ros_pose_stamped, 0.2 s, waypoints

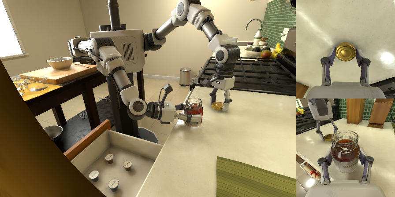R 721 155 204, 24 96 -18, 97 -24 0, 68. L 672 319 180, 0 0 -100, -100 -9 0, 58. Camera 1143 -160 514, -86 27 -43, 33 94 -6
right_pose: {position: {x: 0.7213, y: 0.1555, z: 0.2042}, orientation: {x: -0.604, y: -0.473, z: -0.506, w: 0.395}}
right_gripper: {position: 0.0685}
left_pose: {position: {x: 0.6720, y: 0.3187, z: 0.1797}, orientation: {x: 0.739, y: -0.674, z: 0.001, w: 0.001}}
left_gripper: {position: 0.0583}

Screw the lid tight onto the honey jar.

right_pose: {position: {x: 0.7211, y: 0.1562, z: 0.2038}, orientation: {x: -0.603, y: -0.471, z: -0.507, w: 0.397}}
right_gripper: {position: 0.0501}
left_pose: {position: {x: 0.6731, y: 0.3135, z: 0.2028}, orientation: {x: 0.754, y: -0.657, z: 0.001, w: 0.002}}
left_gripper: {position: 0.0403}
